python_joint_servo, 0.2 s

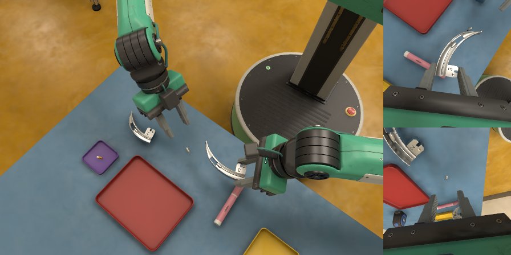R joints 65 46 -62 95 -90 75 -35, 643 -190 892, 11 49 -86, -98 22 0, 40. L joints 82 27 -88 92 -95 58 -5, 651 -7 882, 18 -47 -86, -93 -37 1, 42. Torso joints 568. Camera 915 35 1610, -36 -24 -90, -57 82 0
right.servo_j([1.132, 0.811, -1.082, 1.663, -1.563, 1.306, -0.610])
right.gripper.move(0.040)
left.servo_j([1.432, 0.478, -1.540, 1.603, -1.650, 1.012, -0.082])
left.gripper.move(0.042)
torso.move(0.568)

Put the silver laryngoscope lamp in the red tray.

right.servo_j([1.124, 0.787, -1.093, 1.653, -1.586, 1.288, -0.601])
left.servo_j([1.455, 0.517, -1.548, 1.607, -1.607, 1.012, -0.124])
left.gripper.move(0.032)
torso.move(0.566)
